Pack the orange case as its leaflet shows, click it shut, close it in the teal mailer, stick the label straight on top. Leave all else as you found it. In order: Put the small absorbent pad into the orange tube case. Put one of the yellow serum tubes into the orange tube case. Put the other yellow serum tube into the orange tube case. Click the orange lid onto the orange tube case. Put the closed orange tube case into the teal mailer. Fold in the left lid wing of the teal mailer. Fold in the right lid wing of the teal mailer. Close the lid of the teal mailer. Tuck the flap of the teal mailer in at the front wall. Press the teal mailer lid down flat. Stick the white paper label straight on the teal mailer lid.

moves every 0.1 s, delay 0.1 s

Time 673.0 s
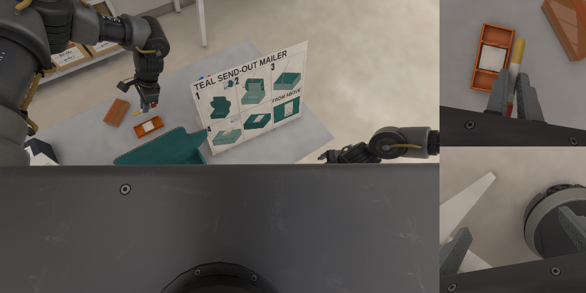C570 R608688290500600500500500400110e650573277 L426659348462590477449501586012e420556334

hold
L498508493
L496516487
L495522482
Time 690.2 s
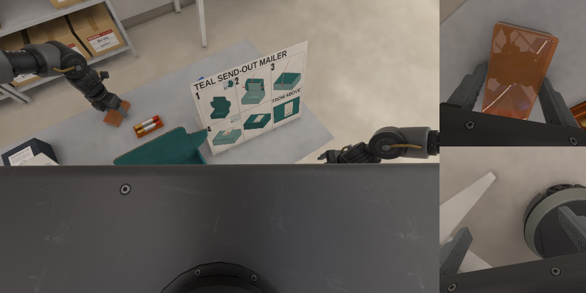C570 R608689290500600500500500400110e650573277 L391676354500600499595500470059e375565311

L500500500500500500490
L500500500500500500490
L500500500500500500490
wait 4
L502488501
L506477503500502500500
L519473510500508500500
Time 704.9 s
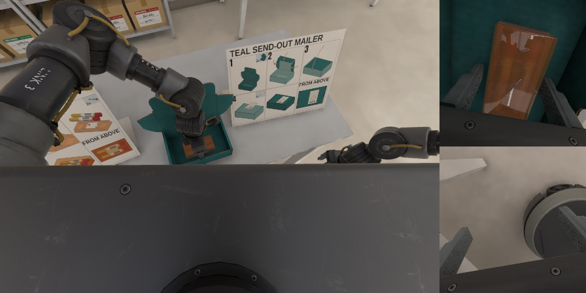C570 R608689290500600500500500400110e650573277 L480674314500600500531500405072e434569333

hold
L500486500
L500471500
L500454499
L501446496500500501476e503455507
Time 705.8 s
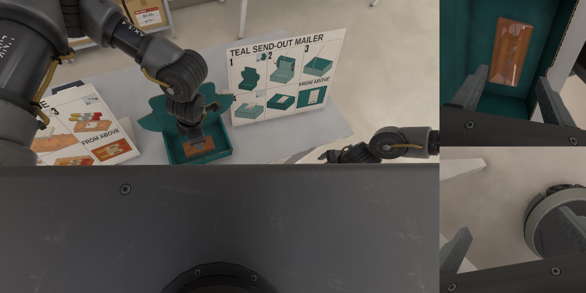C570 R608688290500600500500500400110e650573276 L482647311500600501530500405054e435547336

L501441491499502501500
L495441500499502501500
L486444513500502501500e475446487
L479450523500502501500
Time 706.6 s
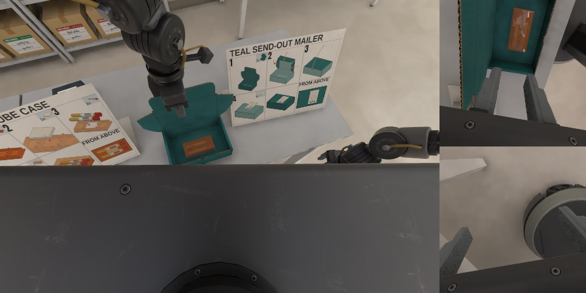C570 R608688290500600500500500400110e650573277 L474606318498600500525500403030e420512328

L473489551500502501500
L476502555500502501500e488504498
L479514556500502502500
L481520557
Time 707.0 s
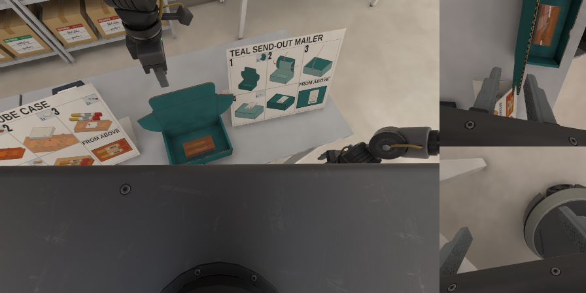C570 R608688290500600500500500400110e650573277 L463600337498600499523500403030e409510324

L483523555501502501500
L484522553501502501500
L486519545
L490515535501501501500
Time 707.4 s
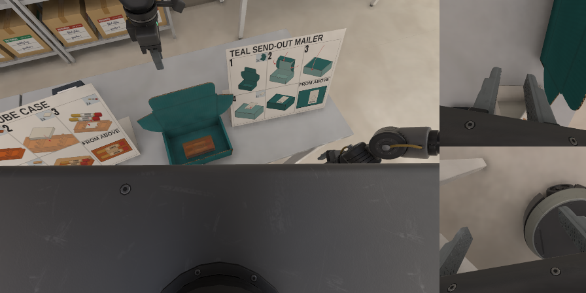C570 R608688290500600500500500400110e650573277 L456608358496600499520500402030e411516327

L495509520
hold
hold
hold
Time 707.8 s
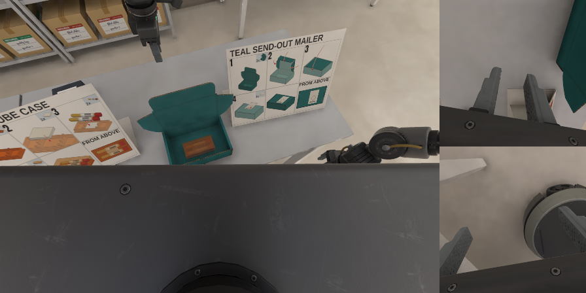C570 R608688290500600500500500400110e650573276 L453612367496600499519500402030e414520329

hold
B496500503
B486500512
B471499524
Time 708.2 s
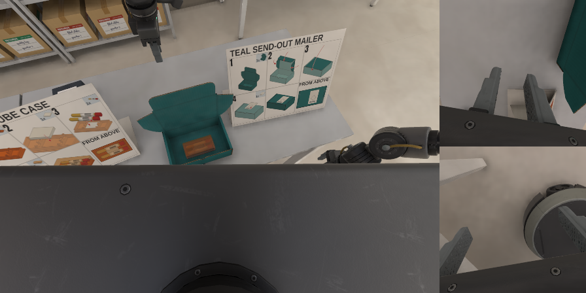C570 R608688290500600500500500400110e650573276 L454612367496600500519500402030e414520329

R499498498 L498498495 B456499536
B445498545
B440497549
L499499498 B439497551
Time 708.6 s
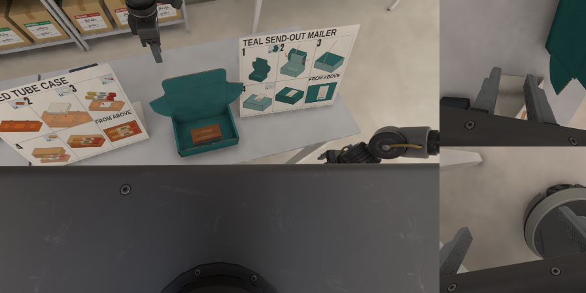C570 R608688290500600500500500400110e650573276 L453612367495600499519500402030e414520328

R500501501 L500500501 B445498544
B454498537
B467499527
L501501503 B482499514
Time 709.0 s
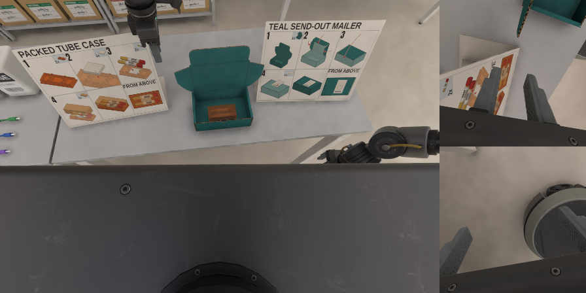C570 R608688291500600500500500400110e650573278 L453612368496600500519501402030e414520330

R501500500 L502502503
L503502505499500500500
L502502504
hold
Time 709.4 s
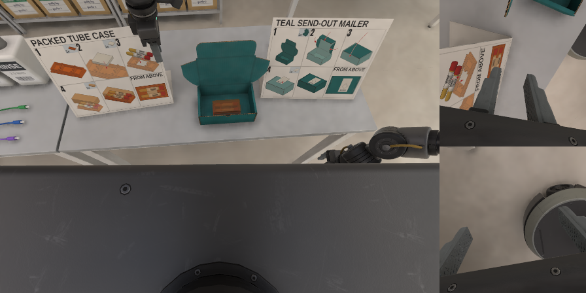C570 R608688290500600500500500400110e650573276 L454612367496600500519501402030e415520329

hold
R499499499
hold
hold
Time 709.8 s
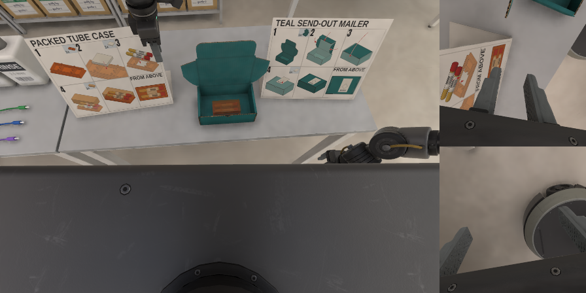C570 R608688290500600500500500400110e650573277 L454612368496600500519500402030e415520330

hold
hold
R500499499500487500500 L509506503500502501500 B500500500
R500500500500474500500 L519513509500504501500
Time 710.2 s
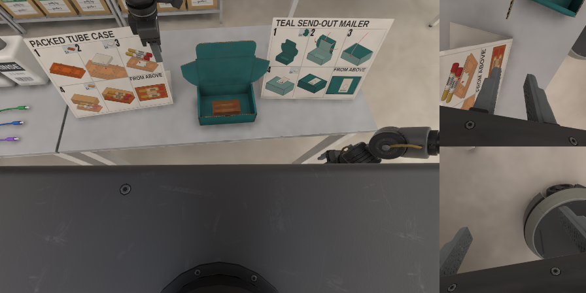C570 R608688290500600500500500400110e650573276 L454612367496600499519500402030e414520329

R500500501500461500500 L531522516499507502500
R500501501500453500500 L536525520499508503500
R500500500500449500500e499497505 L535523517500507503500
R500500499500448500500 L527517513501505502500
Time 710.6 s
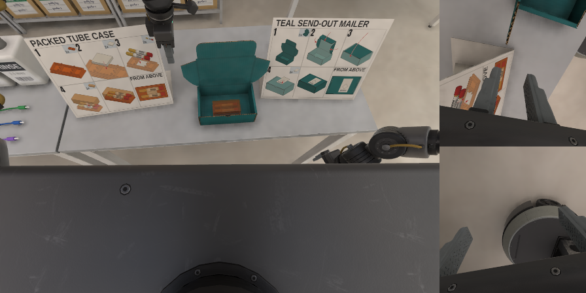C570 R608688290500600500543500410110e650573277 L463619372493600499512499401030e428525333

R500499500500449500500 L513509506501503501500
R499499499500450500500
R499499500500455500500e500501498 L499501500
R499498501500462500492
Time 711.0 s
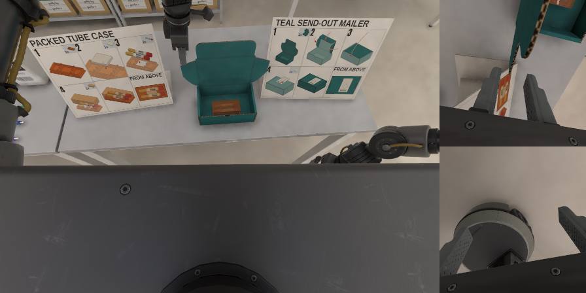C570 R608688290500600500590500457110e649572279 L470623376491600500507500400030e438529334

R496490507500473499500
R490479515500481499479
R482466524500483499500
R479458529499481499466
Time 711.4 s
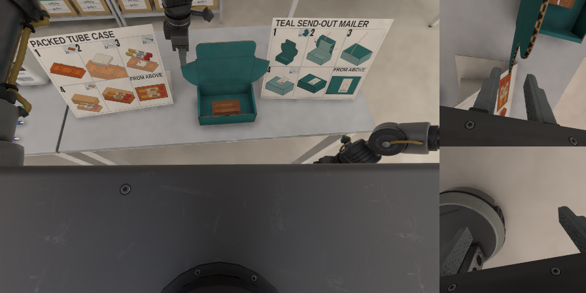C570 R606685293501600500600499497110e649571280 L470624376491600500507500400030e438530334

R477454532499479499500
R477454533499479499460
R477454532499479499469e481475536
R477454533499479499471
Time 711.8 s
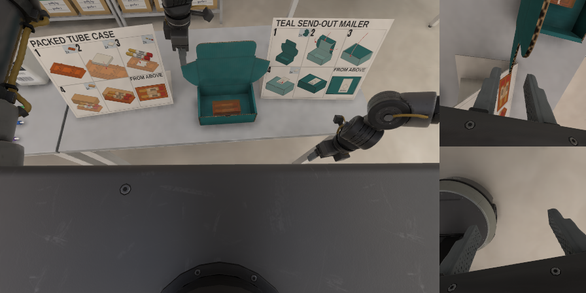C570 R598668304502600500597499523079e646564289 L470624376491600500507500400030e438530334

R477454532499479498500
R476453533499478498486
R476454532499478498500
R477455532499479499494e476464527 Le499500500
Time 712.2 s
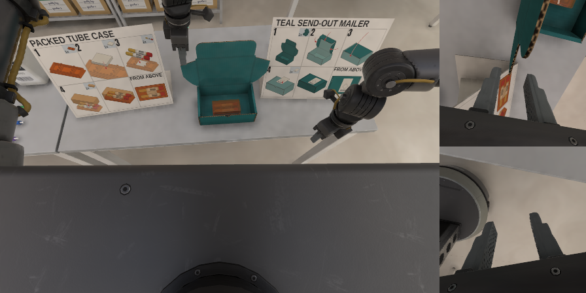C570 R589650316503600500587497550036e638553302 L470623376491600500507500400030e438529334

R477456532499479499500e473455526
R476457534499479499500e470453524
R474462536499479499500e469463522
R472469538499479499500e468474521
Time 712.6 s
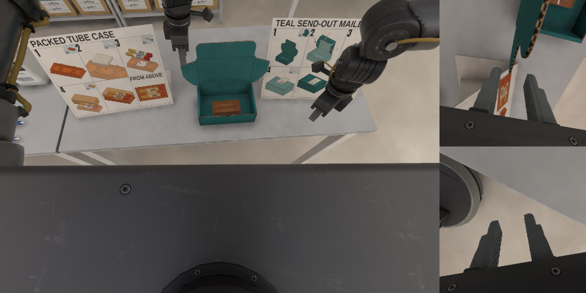C570 R580634329505600500569497572030e628538312 L470624376491600500507500400030e438530334

R470478542499479499500e463482523
R469487544499479499500e457490525
R467494547499479499500e454494525
R465498548499479499500
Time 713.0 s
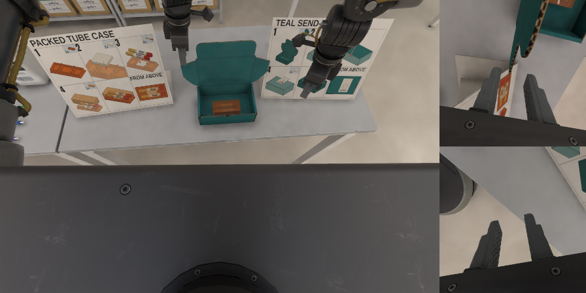C570 R569624345506600500546497589030e614529321 L470623376491600500507500400030e438530334

R464500550499478499500 L500500500
R464500549499478499500
R464500550499478499500
R466500548500480499500
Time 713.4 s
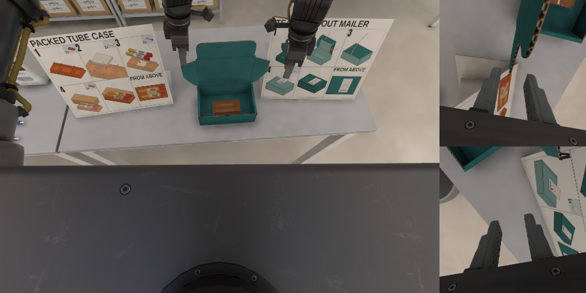C570 R556623363507600500519499598030e595529330 L470624376491600500507500400030e438530334

R472500540500483499500
R479500531500487499500
R488500518500492500500
R496500507501497500500
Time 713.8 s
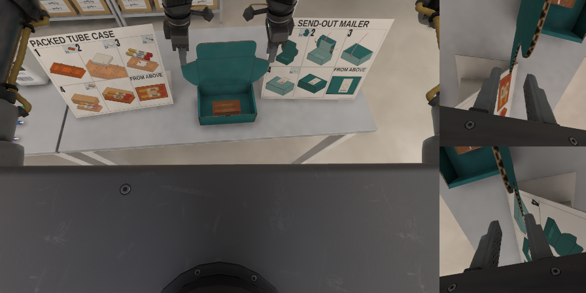C570 R545623379509600500496500600030e574531334 L470624376491600500507500400030e439530334

hold
hold
hold
R501511500500500500497 L498512500500500500497
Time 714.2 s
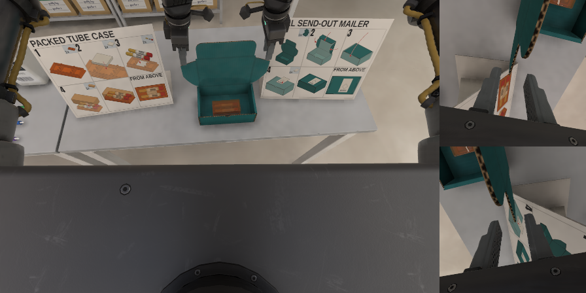C570 R543623381509600501493500600030e571531335 L470623376491600500507500400030e438530334

R502522500 L497523500
R503531499500500500497 L497530499
R502528500 L499527500500500500497
R502518500500500500497 L500517500
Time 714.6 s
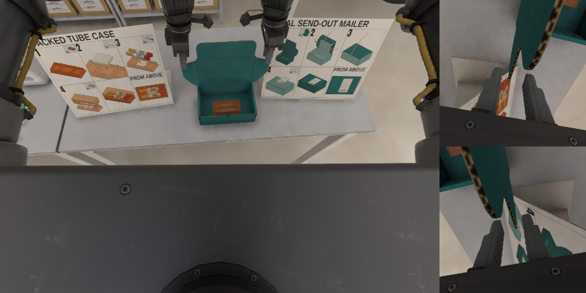C570 R544630381509600501493500600025e572536335 L470630376491600500507500400027e439534335

L500507499500500500497
R500500499500500500497
L499500499500500500497
R500500499500500500497
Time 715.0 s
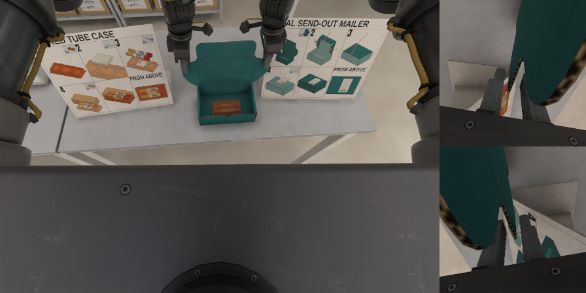C570 R545635381509600501493500600019e571539336 L469635376491600499507500400021e439537335

L500500500500500500497
R500500500500500500497
L500499500500500500497
R500499500500500500497 L500499500
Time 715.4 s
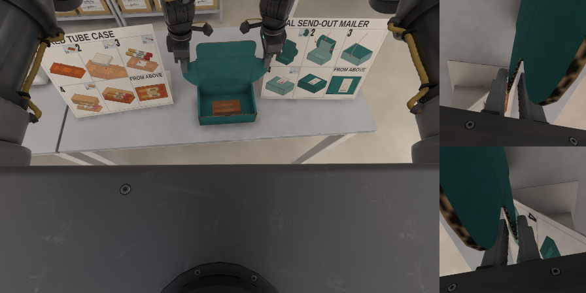C570 R545635381509600501493500600013e571539335 L469635376491600499507500400015e439537335

L500499500500500500497
R500500500500500500497
L500500500500500500497
R500500500500500500497
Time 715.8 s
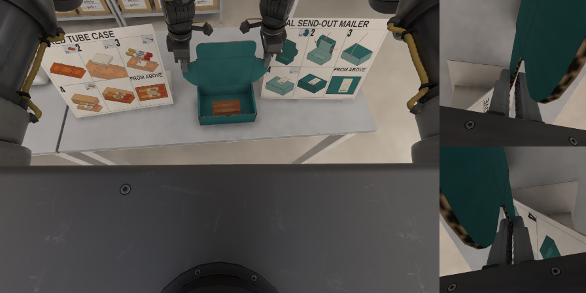C570 R545635381509600501493500600004e571539336 L469635376491600499507500400008e439537335

hold
hold
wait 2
R500500497500505500507 L501500498500496500500
R500500495500510500500 L501500496500490500500
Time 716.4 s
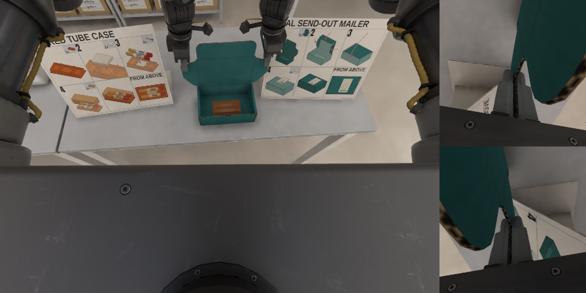C570 R545635381509600501493500600002e571539336 L469635376491600499507500400002e439537335

R499500493500516500500 L501500493500485500500
R499500492500519500500 L502500492500481500500
R498500492500521500500 L503500491500479499500
R498500492499521500500 L503500492500479499500
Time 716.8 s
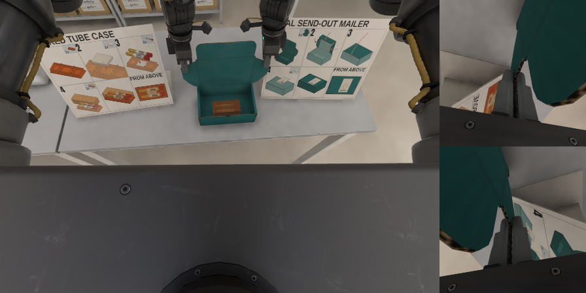C570 R545635379509600500511499599002e573540335 L470635374491600498524500403002e437538335

R497500492499521500507 L504500492500479500500
R497500491500521500500 L504500492500479500500
R496500491500521500500 L505500492500479500500
R495500492500522500500e500499500 L506500493500479499500
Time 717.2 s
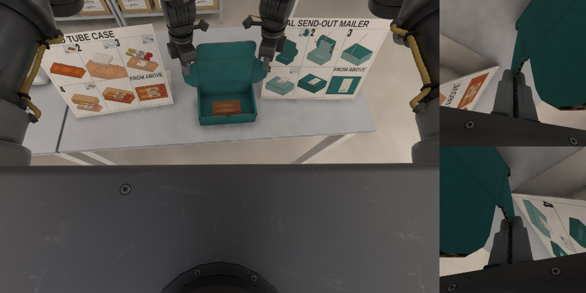C570 R544635376508600497538500593002e575541335 L471635371492600496550501413002e436540335

R495500492499522500500e498496500 L506500494499479499500e500502500
R495500493500521500500 L507500494499478499500e501497500
R494500493500521500500 L507500494500478500500e501498500
R494500494500521500500e499497500 L508500495500479500500e499502501
